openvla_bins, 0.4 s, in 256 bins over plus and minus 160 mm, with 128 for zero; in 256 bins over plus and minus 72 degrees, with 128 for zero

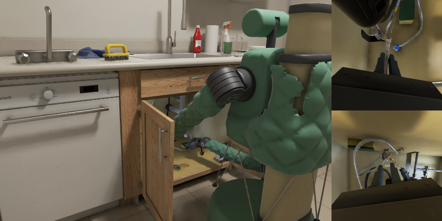R 179 274 1981, -59 16 79, -67 45 -59, 20. L -35 214 2058, 39 70 60, 36 49 -79, 12. Base. Camera 906, 1 -96 -28

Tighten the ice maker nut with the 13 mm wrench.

128 128 128 128 128 128 46 125 126 126 128 128 128 0 128 128 128
